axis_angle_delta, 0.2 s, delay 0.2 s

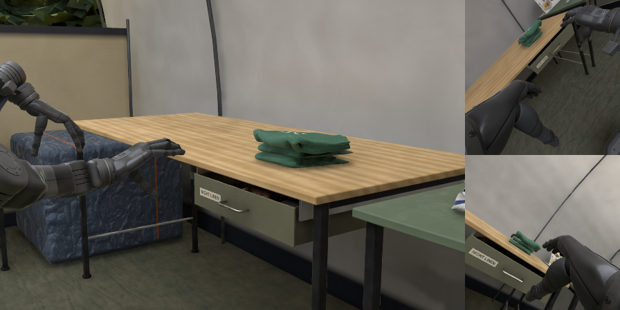R 526 -218 803, 85 -1 -53, 53 0 85, 96, tips 15 -10 124, 21 104 125, 4 104 126, -13 105 121, -27 100 105. L 361 83 830, 3 -7 -100, -94 33 -5, 96, tips 15 10 124, 21 -104 125, 4 -104 125, -13 -105 122, -28 -103 103. Base. Camera -1 -1321 1062, 54 83 -18, 84 -55 0

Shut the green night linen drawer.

done
